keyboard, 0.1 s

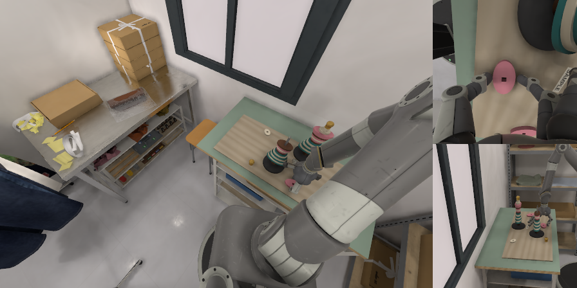R 408 836 317, 0 100 0, 46 0 89, 52, tips 0 -39 176, 30 125 156, 0 37 178, -30 125 157. Base. Camera 869, 0 83 56, 100 0 0

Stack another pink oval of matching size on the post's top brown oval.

> x17 thumb 0 4 -1 index 0 -4 3 middle 0 -5 -1 ring 0 -4 3
